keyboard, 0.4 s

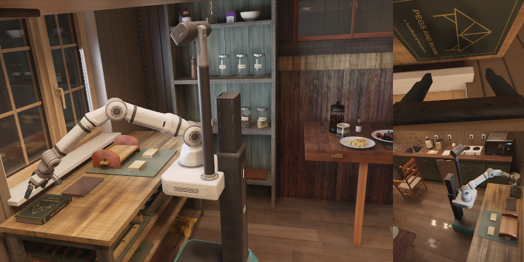R -840 727 1463, -59 79 17, -28 0 -96, 100. Base. Camera 839, -2 31 95, 100 7 0

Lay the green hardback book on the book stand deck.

> a22 f22 w9
